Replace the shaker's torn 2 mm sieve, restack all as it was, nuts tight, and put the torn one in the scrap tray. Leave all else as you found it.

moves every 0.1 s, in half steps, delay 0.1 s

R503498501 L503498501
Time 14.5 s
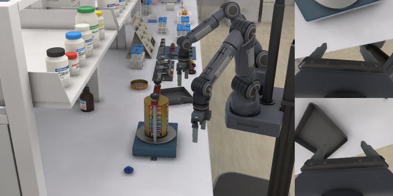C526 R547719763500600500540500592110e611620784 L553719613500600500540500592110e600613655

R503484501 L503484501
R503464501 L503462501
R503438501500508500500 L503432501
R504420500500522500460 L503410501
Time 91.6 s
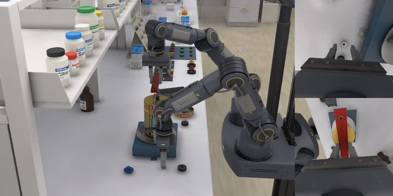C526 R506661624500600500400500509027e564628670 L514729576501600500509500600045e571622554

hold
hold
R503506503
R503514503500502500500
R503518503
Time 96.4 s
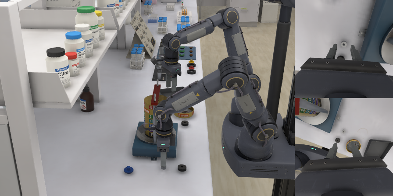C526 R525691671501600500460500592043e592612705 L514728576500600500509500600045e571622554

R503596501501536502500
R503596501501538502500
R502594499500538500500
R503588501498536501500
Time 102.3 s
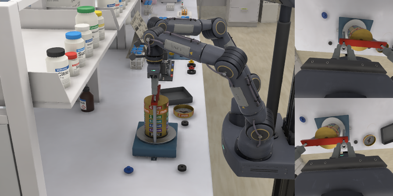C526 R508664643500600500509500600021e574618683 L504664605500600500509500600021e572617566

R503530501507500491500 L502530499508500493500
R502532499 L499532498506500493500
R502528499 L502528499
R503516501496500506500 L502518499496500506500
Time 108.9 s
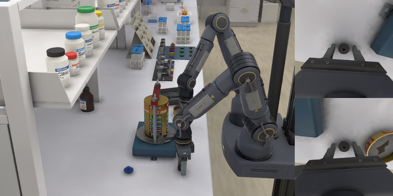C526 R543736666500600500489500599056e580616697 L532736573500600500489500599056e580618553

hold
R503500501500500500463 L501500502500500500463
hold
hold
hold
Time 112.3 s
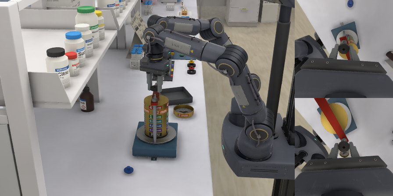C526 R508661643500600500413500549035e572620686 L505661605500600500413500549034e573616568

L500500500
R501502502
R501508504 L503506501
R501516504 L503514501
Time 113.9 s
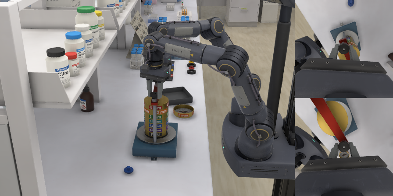C526 R508668643500600500413500549035e572619688 L505668605500600500413500549034e573616567

R501500502500588500500 L501498502500588500500
R501500502500610500500 L501498502500610500500
R501500502500606500513 L501500502500606500514
R501500502500568500500 L501498502500568500500
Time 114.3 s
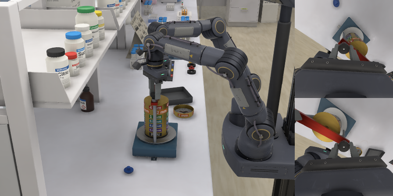C526 R508668643500600500457500590035e574618686 L505668605500600499457500590034e571618565

R501500502500528500500 L501498502500526500500
hold
hold
hold
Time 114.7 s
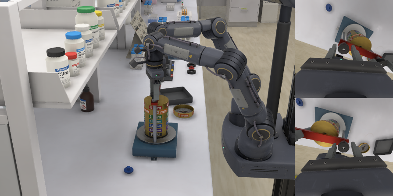C526 R508669644500600500477500597048e574618684 L504668605500600500476500597048e571618564

hold
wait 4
R503498503
hold
hold
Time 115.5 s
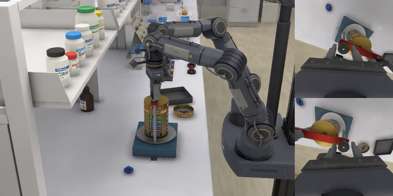C526 R508668644500600500477500597048e575618685 L505668605500600500476500597048e571618564

hold
R501502508 L499502509
R496504517 L496504517
R484502513 L484504513
R474500506 L474500504
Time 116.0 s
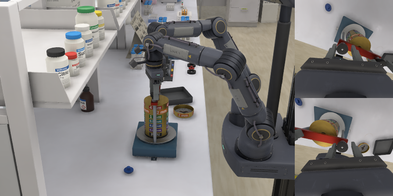C526 R508669645500600500476500597049e575618685 L504669606500600500476500597048e570618565

R467500513 L468500511
R470500523 L470500523
R480500536 L481500533
R491500542 L493500542
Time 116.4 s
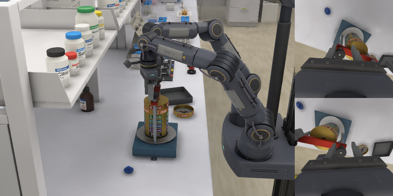C526 R502669645500600499476501597049e570621684 L498669607500600499476501597048e564621568

R507500540 L507498540
R519498536 L518496534
R531498524 L529496523
R540498514 L538496515
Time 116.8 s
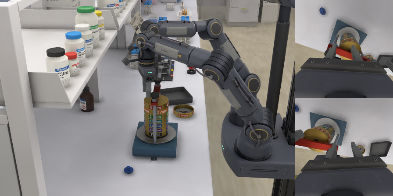C526 R501669654500600500478500597048e573619689 L498669615500600499476501597048e563621571

R543498506 L542496509
R539498501 L539496501
R536500492 L537496490
R532500478 L533498480
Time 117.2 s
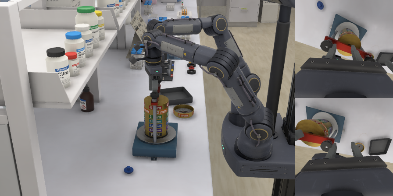C526 R508669656500600500477500597047e578616692 L504669618500600500476500597047e566619570

R525498466 L523498467
R513498458 L511498459
R498498458 L499498460e505502481
R488498464 L484498459498500501500
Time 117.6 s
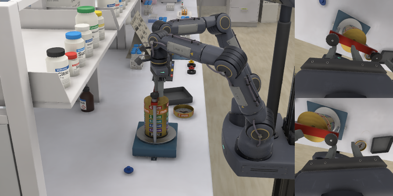C526 R513669652500600501477499597047e580615691 L510669614500600500476500597047e572617566

R472498473 L470498469
R462500485 L460498481
R459500495 L461498494
R464500501 L465498499
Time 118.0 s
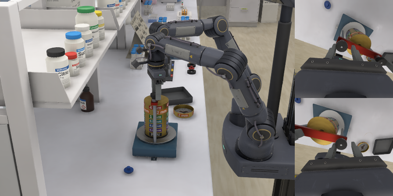C526 R509669645501600500476500597048e575617686 L505669607501600500476500597049e570618564

R468500513 L468498511
R473498524 L474498521
R480498536 L483498533
R491498542 L494498539
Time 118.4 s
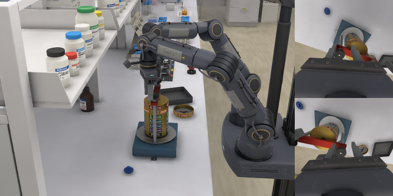C526 R502669645500600500476500597049e570621684 L498669607500600500476501597048e564621567

R507498540 L507496538
R519498536 L517496532
R532498526 L529496525
R541498516 L539496517
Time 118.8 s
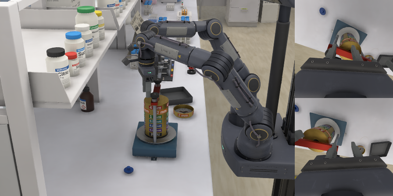C526 R500669653499600500478500597048e572620688 L497669614500600500477500597048e562622571

R543498506 L542496507
R539498501 L541498501
R536498492 L535498490
R532498478 L530498479
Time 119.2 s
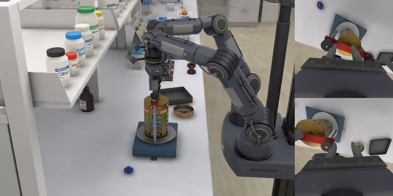C526 R508669657500600500477500597047e578616692 L504669618499600500477500597047e567619569

R524498469 L523498467
R514498460 L511498459
R501498459 L498498458
R487498462 L484498461
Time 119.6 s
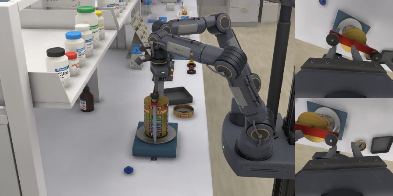C526 R513669652500600501477499597047e580615691 L510669614500600500476500597048e572617566

R472498473 L470498469
R463498483 L462498481
R476498488 L475496486
R497498486 L495498487
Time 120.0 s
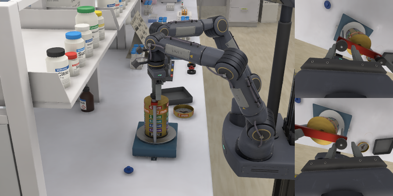C526 R509669645500600500476500597048e575617686 L505669607501600500475500597049e570618565

R506498489 L506498489
hold
hold
hold
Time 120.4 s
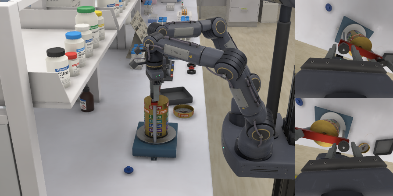C526 R508669643500600500477500597048e575618685 L504669605500600500476500597048e571618564

R500500511 L500498511
R497500519 L497498519
R486498514 L486498512
R474498506 L474500504
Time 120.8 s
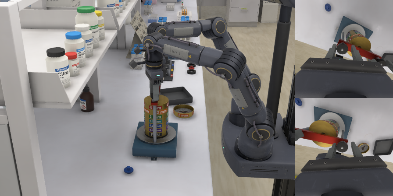C526 R508669645500600500477500597048e575618685 L504669606500600499476501597049e570618565

R466498512 L468500511
R468498523 L470500521
R480498536 L481498533
R492498544 L492498540
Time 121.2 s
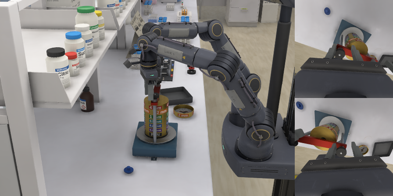C526 R502669645500600500476501597049e570621683 L498669607500600499476501597048e565621568

R508498542 L509498538
R518498534 L517498532
R531498524 L529498523e503498497
R540498514 L539498517e512496491
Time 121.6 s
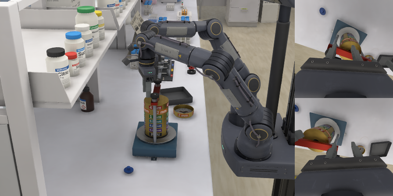C526 R501669653499600500478500597047e572620688 L497669614500600499477501597048e562621571

R543498506 L545498516
R541498501 L548498517
R538498491 L546498503
R533498480 L540498482
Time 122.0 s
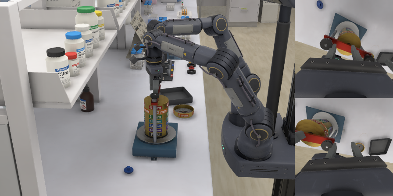C526 R508669656499600500477499597047e578616692 L505669619500600500476500597048e566619570

R534498467 L530498462
R530498458 L516498453
R514498455 L500500451
R492500458 L487500456
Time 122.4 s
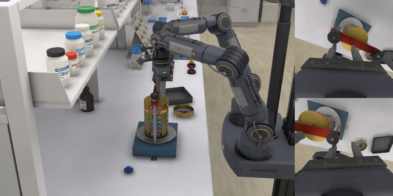C526 R514669651500600500477500597048e581614691 L511669613500600500476500597048e573617565

R472500468 L472498468
R463500478 L463498478
R473500491 L474500489
R491500499500494500500 L492502497500494500500
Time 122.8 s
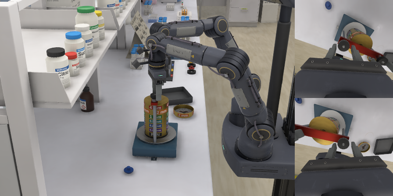C526 R510669644500600500477500597048e576617685 L506669605500600500476500597048e572618564

R503498503499460503500 L504498500501462502500
R505498502498424501500 L505498502501426502500
R503498501500404500500 L503498501498404501500
R500500500500404500500 L501500502500402500500
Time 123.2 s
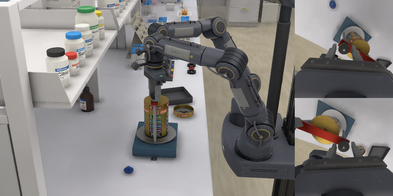C526 R508669643500600500451500587048e574618686 L505669605500600500451500587048e572617565

R503500501500404500500 L501498502500402500500
R505500502500400500500 L503498501500400500500e500498506
R503498501500400500500 L503498501500402500500
R503498501500404500500 L503500501500404500500
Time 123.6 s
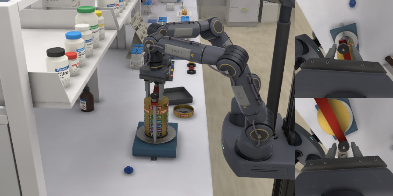C526 R508670643500600500406500535048e572620689 L504669605500600500406500534048e573616567

R503498501500402500500 L503498501500402500500
R503500501500402500500 L503498501500402500500
R502500499500402500500 L503498501501402502500
R503500501500408500500 L503498501501408502500
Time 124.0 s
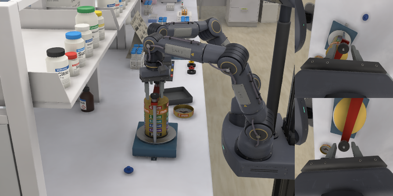C526 R508669643500600500406500466048e570621691 L504669605500600500406500466048e574615569

R503498501500440500500 L504498500500440500500
hold
hold
R503498501500500500471 L502498499498500501471
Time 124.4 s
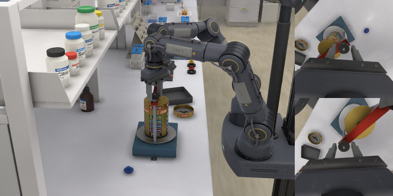C526 R508670644500600500430500429048e568622692 L505669605500600500430500429048e575614571

hold
hold
L503500501
hold
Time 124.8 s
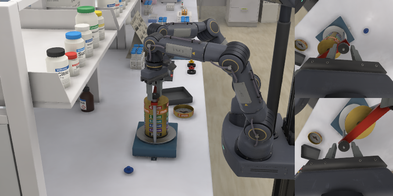C526 R508669644500600500430500429044e568622692 L505669605500600500430500429037e575614571

hold
hold
hold
R503498501501544502500 L500500500500544500500
R503498501501588502500 L500500500500588500500
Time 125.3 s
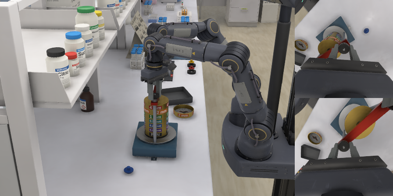C526 R508669644500600500423500436035e569622692 L505669605500600500423500436035e575614571

R503498501501610502500 L500500500500610500500e489508483
R502498499501608502500 L500500500500610500500
R502498499501608502500 L500500500500610500500
R502498499501610502500 L500500500500612500500
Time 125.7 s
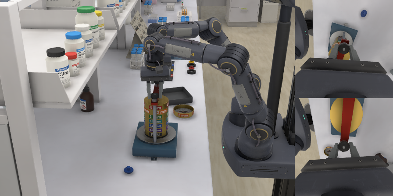C526 R508669644500600500400500501035e571620690 L505669605500600500400500500035e574615568

R502498499501608502500 L500500500500610500500
R502498499501610502500 L500500500500612500500
R500498500501612502500 L500500500500612500500
R500498500501610502500 L500500500500610500500
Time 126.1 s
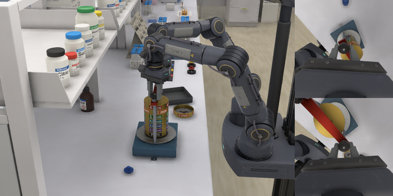C526 R509670643501600500436501577035e573618686 L505669605500600500436500577035e572617566

R500498500501614502500 L500500500500614500500e485514484
R501498502501614502500 L500500500500612500500
R503498501501612502500 L500500500500610500500
R503498501500612500500 L500500500500612500500
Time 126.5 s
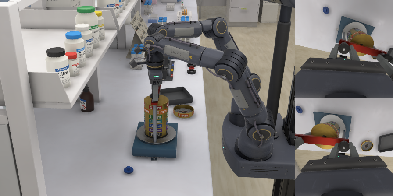C526 R508670643499600500500500600033e575618684 L505669605500600500500500600035e571618563

R503498501500614500500 L500500500500612500500
R503498501500616500500 L500500500500614500500
R503498501500616500500 L500500500500612500500
R501500502500616500500 L500498500500612500500e481516486
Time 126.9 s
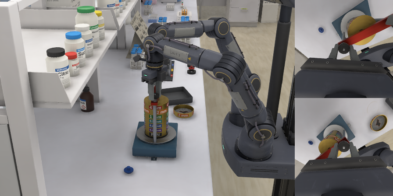C526 R508670643500600500569500572036e577617680 L505669605500600500571500571035e569620561

R503500501501616502500 L500498500498614501500
R503500501501616502500 L502500499500614500500
R504498499500612500500 L500500500500612500500
R503498501500608500500e503500486 L499500498500606500500
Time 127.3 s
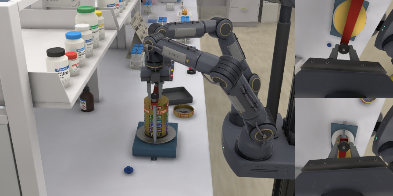C526 R508670643500600500600500490036e580616675 L505669605500600500600500491033e566623558

R503498501500570500500 L499500498500570500500
R503500501500530500500 L499500498499534503500
hold
hold
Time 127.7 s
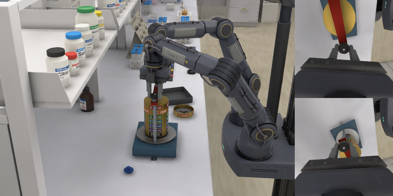C526 R508670643500600500592500460033e580616674 L505669605500600500593500463034e565624557

R503500501500542500500 L501500502500548500500
R503500501501578502500 L501500502500584500500e483518490
R502500499501562502500 L501500502500568500500
R502498499500530500500
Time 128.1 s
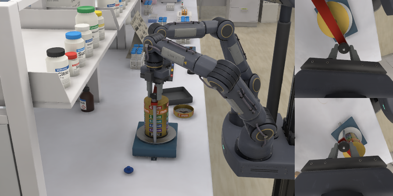C526 R508670643500600500575501434035e581616673 L505670605500600500575500434036e564626556

R503498501 L501498502500510500500
hold
hold
R503498503498504501525 L503498501501502502525
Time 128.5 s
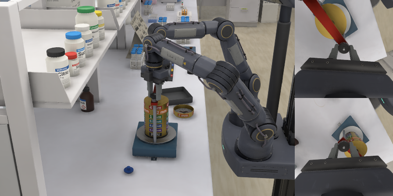C526 R508670643500600500572500430035e581616672 L504670605500600500571500430035e563626556

hold
hold
hold
R503500501
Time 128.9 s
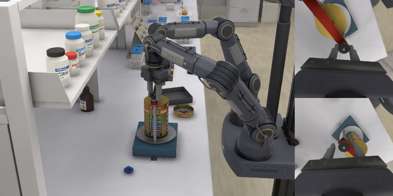C526 R508669643500600500571500429060e581616673 L504670605500600500571500429039e563626555

hold
hold
hold
R503494501 L503496503
R503476501 L503476503
